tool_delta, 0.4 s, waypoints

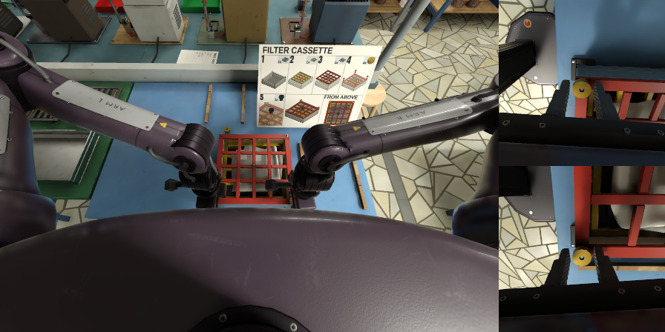R 140 585 152, 0 100 0, -8 0 100, 33. L -108 584 155, 0 100 -1, 5 1 100, 33. Base. Camera 669, 0 91 42, 100 0 0

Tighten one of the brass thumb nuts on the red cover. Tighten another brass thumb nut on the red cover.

R500500499499500399500 L501500500500500399500 B500499500
